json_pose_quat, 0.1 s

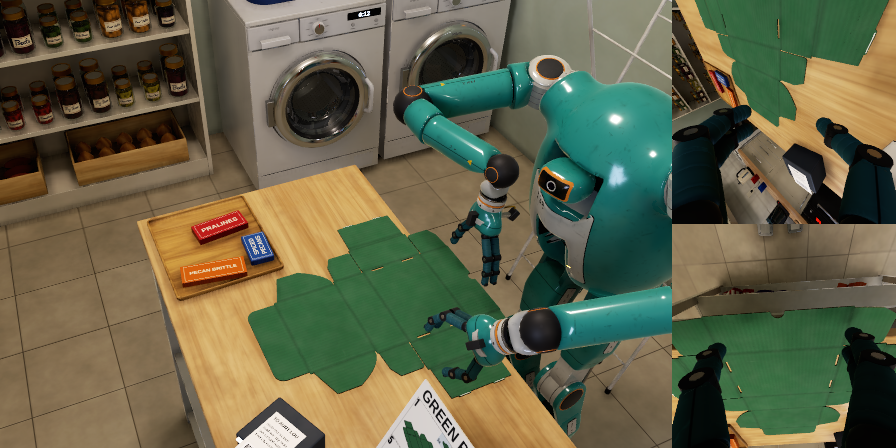R 338 -22 922, 17 2 -98, 2 100 2, 126, tips 0 -75 146, 12 74 147, -12 74 146. L 573 226 998, 34 -62 -70, 5 76 -65, 71, tips 0 45 146, 12 -43 147, -12 -43 147. Base. Camera 1112 927 2044, -32 -69 -65, -91 41 0
{"right": {"position": [0.338, -0.022, 0.922], "rotation": [0.087, 0.009, 0.996, 0.009], "gripper": 0.126, "thumb": [0.000, -0.075, 0.146], "index": [0.012, 0.074, 0.147], "middle": [-0.012, 0.074, 0.146]}, "left": {"position": [0.573, 0.226, 0.998], "rotation": [0.172, -0.039, 0.922, -0.344], "gripper": 0.071, "thumb": [0.000, 0.045, 0.146], "index": [0.012, -0.043, 0.147], "middle": [-0.012, -0.043, 0.147]}, "base": [0.000, 0.000, 0.000]}

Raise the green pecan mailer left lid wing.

{"right": {"position": [0.334, -0.025, 0.921], "rotation": [0.088, 0.012, 0.996, 0.003], "index": [0.012, 0.073, 0.146]}, "left": {"position": [0.591, 0.204, 0.981], "rotation": [0.185, -0.025, 0.909, -0.373], "gripper": 0.080, "thumb": [0.000, 0.049, 0.145], "index": [0.012, -0.048, 0.146], "middle": [-0.012, -0.048, 0.146]}}
